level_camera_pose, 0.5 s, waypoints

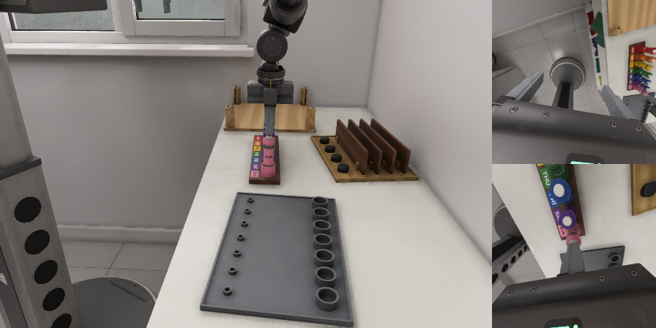R 60 325 906, 0 100 0, 100 0 -6, 0. L -295 55 1279, 0 100 0, 85 0 -52, 110. Camera 473, 0 42 91, 100 0 0
R515581477500600500600500494000 L426514570500600500585500448110

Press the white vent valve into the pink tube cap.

R515586477500600500600500494000
